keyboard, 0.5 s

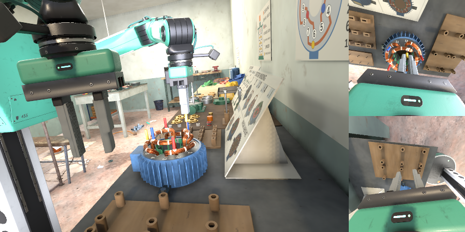R -126 90 262, 1 100 0, -100 1 -4, 32. L 16 121 568, -2 100 0, -23 -1 -97, 7. Base. Camera 1122, -3 23 97, 99 13 0

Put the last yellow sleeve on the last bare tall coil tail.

L> a2 f17 x7
